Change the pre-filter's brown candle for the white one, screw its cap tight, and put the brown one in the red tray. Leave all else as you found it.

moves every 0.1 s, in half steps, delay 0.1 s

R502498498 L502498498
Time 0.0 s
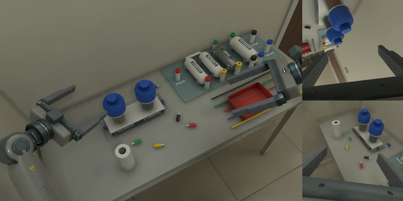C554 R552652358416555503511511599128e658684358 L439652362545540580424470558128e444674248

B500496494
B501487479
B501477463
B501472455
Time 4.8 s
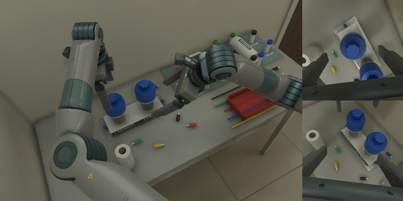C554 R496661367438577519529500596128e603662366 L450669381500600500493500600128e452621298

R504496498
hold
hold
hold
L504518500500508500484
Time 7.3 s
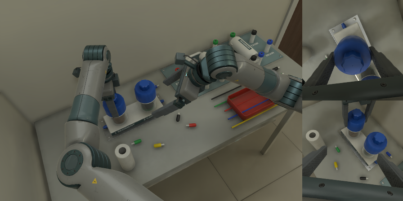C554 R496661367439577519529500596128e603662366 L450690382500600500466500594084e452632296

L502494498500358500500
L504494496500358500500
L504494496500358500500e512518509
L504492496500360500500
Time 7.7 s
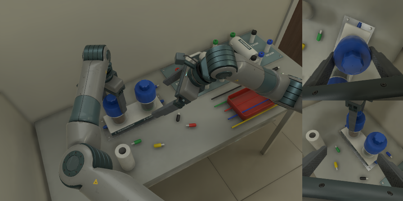C554 R496661367439577519529500596128e603662366 L450690382500600500407500538084e453634297

L504492496500360500500
L504492496500360500500
L504492496500360500500
L506492496500360500500
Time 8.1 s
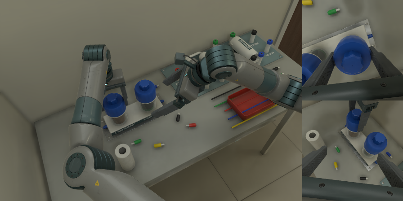C554 R496661367439577519529500596128e603662366 L450690382500600500410500457084e454637297

L506492496500360500500
L506490496500358500500
L506490496500358500500e517522513
L506490496500360500500
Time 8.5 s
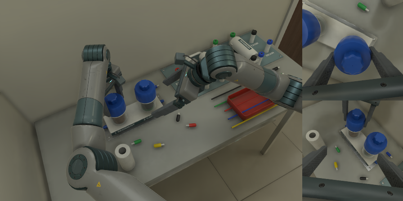C554 R496661367439577519529500596128e603662366 L450690382500600500471500404084e455640298

L506490498500360500500
L506490498500360500500
L506488498500360500500
L506488498500360500500
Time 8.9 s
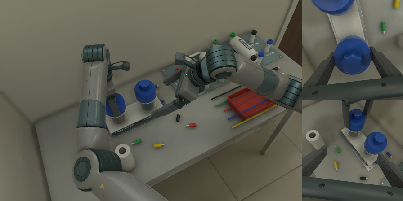C554 R496661367439577519529500596128e603662366 L450690381500600500551500414084e457644299

L506488498500366500500
L506488500500404500500
hold
hold
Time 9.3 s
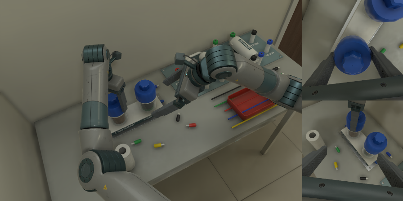C554 R496661367439577519529500596128e603662366 L450689381500600500594500467084e459646300

R504498498
hold
hold
L506488500500500500516
hold
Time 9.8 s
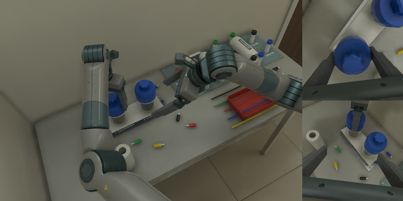C554 R496661367439577519529500596128e603662366 L450689381500600500596500471084e459646300

hold
L502500498
L500502498500526500500
L502500498500568500500
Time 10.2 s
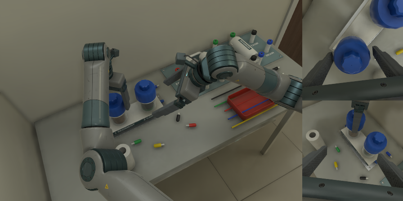C554 R496661367438577519529500596128e603662366 L450688382500600500595500470100e459645300

L502498498500608500500e480460491
L504498498500628500500e476450491
L502496496500634500500
L502498496500636500500
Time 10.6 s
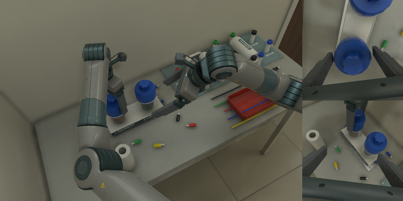C554 R496661367438577519529500596128e603662366 L450689382500600500561500421100e455639299

L502498498500638500500
L502498498500638500500
L504498498500638500500
L504498498500638500500
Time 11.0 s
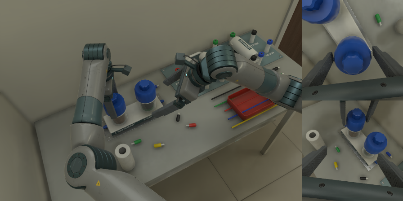C554 R496661367438577519529500596128e603662366 L450689381500600499485499401100e454636298

L502496498500638500500
L502498498500638498500
L502498498500638498500
L502498498500638500500
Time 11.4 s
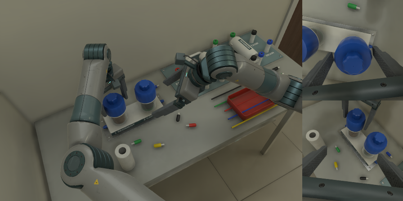C554 R496661367438577519529500596128e603662366 L450689381500600500417500444100e453633297

L502496500500638500500
L504498500500638500500
L504498498500636500500
L502498498500636500500
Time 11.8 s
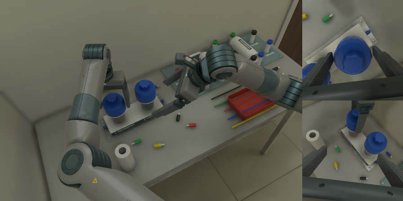C554 R496661367438577519529500596128e603662366 L450689382500600500402500522100e452631297

L502498498500638500500
L502498498500638500500
L504498498500638500500
L502498498500638500500
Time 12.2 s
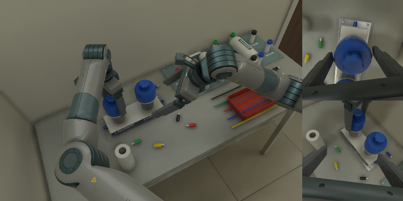C554 R496661367438577519529500596128e603662366 L450689382499600500449500586100e451629296

L504498498500638500500
L502498498500638500500
L502498498500614500500
L502496498498570500500
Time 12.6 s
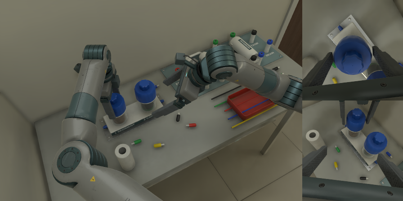C554 R496661367438577519529500596128e603662366 L450690381500600500527500596100e451628296

hold
hold
L504498498500500500460
L502498498500500500460
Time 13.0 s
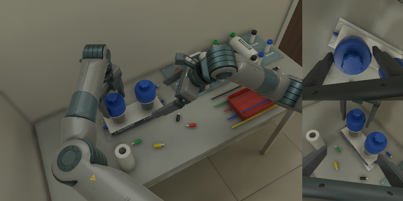C554 R496661367438577519529500596128e603662366 L450689382500600500547500588100e451627296

L502498498500500500460
L502498500500500500490
L502498500502474500490
L502496500502430500490
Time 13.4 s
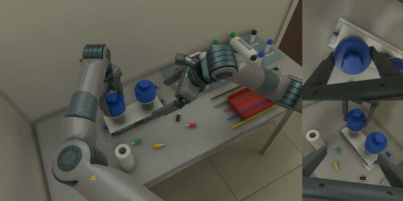C554 R496661367438577519529500596128e603662366 L450689381500600500546500589085e451627296

L502496500502390500500
L502496498502370500500e506516506
L502496498502362500500
L502496498500360502500
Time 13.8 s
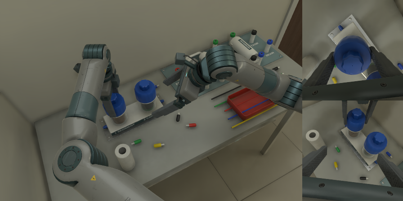C554 R496661367438577519529500596128e603662366 L450689382500600500486500599085e452629296

L502494498500358502500
L502494498500360502500
L504494498500360502500
L504494496500360502500
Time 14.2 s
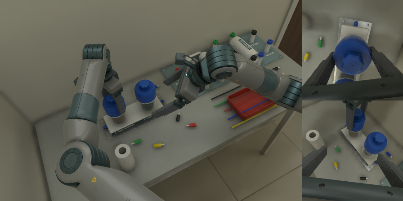C554 R496661367439577519529500596128e603662366 L450689382500600500418500557085e452631297

L504494496500358502500
L504494496500358502500
L504492496500360502500
L504492496500360502500
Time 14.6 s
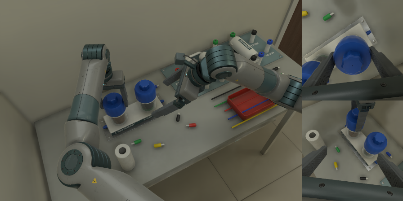C554 R496661367439577519529500596128e603662366 L450689382500600500403500476085e452633297

L506492496500360502500
L506492496500360500500e513520515
L506492496500360500500e513520513
L506492496500360500500
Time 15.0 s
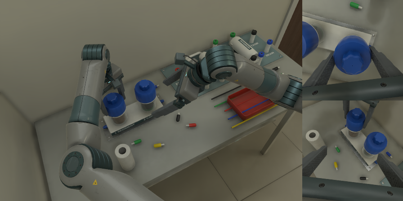C554 R496661367439577519529500596128e603662366 L450689382500600500452500412085e453636297

L506490496498358500500
L506490498500358500500
L506490498500360500500
L506490498500360500500
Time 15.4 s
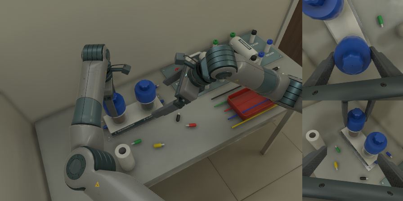C554 R496661367439577519529500596128e603662366 L450689381500600500533500406085e454638297

L506490498500360500500
L506490498500360500500
L506490500500384500500
L506490500500428500500
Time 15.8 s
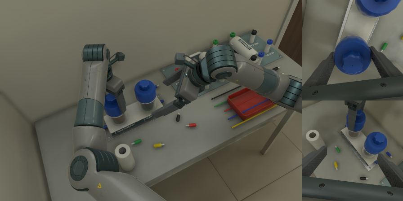C554 R496661367439577519529500596128e603662366 L450689381499600500592500460085e456641298

hold
hold
hold
hold
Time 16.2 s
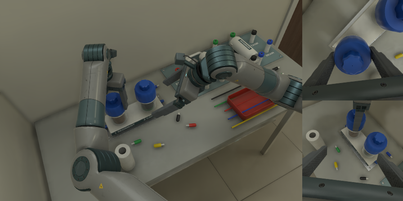C554 R496661367439577519529500596128e603662366 L450689381499600500598500481085e456641298

L506490500500500500515
hold
hold
L502498498
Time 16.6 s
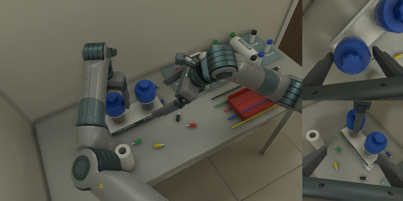C554 R496661367438577519529500596128e604662366 L450688382500600500598500481100e456641299

L500500498500508500500
L502498498500548500500
L502498498500592500500
L502496498500624500500
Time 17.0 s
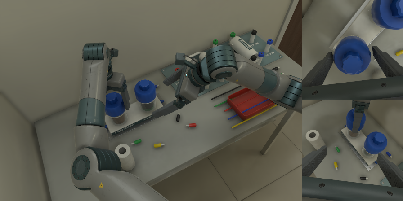C554 R496661367439577519529500596128e603662366 L450688382500600500591500459100e456640299

L502498498500636500500
L502498498500640500500
L502498498500640500500
L504498498500640500500
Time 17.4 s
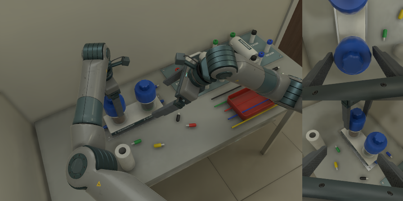C554 R496661367438577519529500596128e603662366 L450688382500600500533500406100e454637298

L504498498500640500500
L504498498500642500500
L502496498500642500500
L502498498500642500500
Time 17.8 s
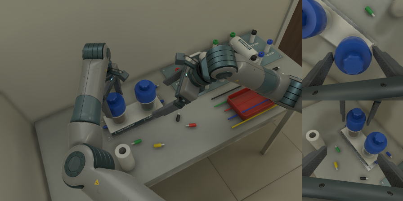C554 R496661367438577519529500596128e603662366 L450688382500600500452500412100e453634297

L502498498500640500500
L502498498500640500500
L502498498500640500500
L504498498500642500500e504498506
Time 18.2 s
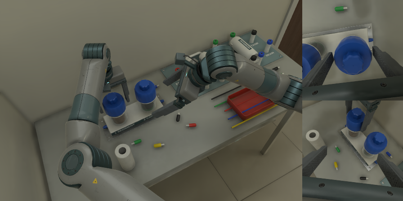C554 R496661367438577519529500596128e603662366 L450688381500600500403500477100e452631297

L504498498500642500500
L504498498500642500500
L502498498500640500500
L502498498500640500500
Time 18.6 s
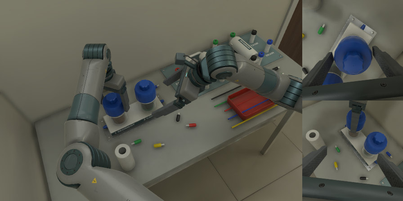C554 R496661367438577519529500596128e603662366 L450689381500600500418500557100e452631296

L502496500500640500500
L504498498500642500500
L502498498500642500500
L502498498500642500500
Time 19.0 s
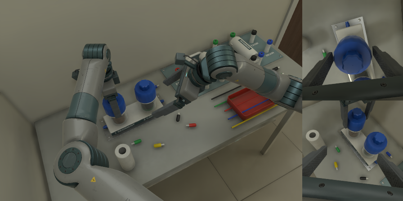C554 R496661367438577519529500596128e603662366 L450689381500600500487500599100e451629296

L502498498500632500500
L502496498500594500500
L502498498
L504496498500518500500
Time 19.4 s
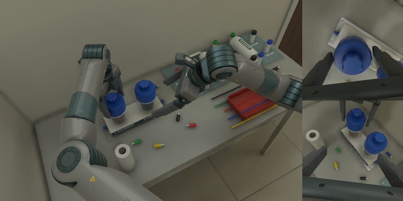C554 R496661367438577519529500596128e603662366 L450689381500600500546500589100e451627296

L504498498500504500460
L504498498500500500460
L502498498500500500460
L502498500500500500490
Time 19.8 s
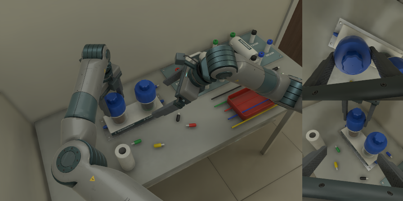C554 R496661367438577519529500596128e603662366 L450689381500600500548500588085e451627296

L502498498500492500490
L502496498500454500490
L502496498500410500500
L502496498500376500500
L502496498500364500500
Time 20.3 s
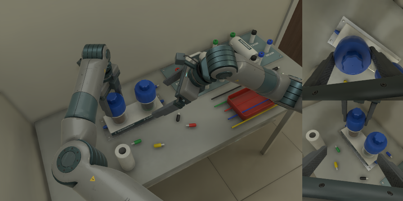C554 R496661367438577519529500596128e603662366 L450689381500600500518500598085e451628296

L502496498500360500500
L502494498500360500500
L504494498500360500500
L504494498500358500500
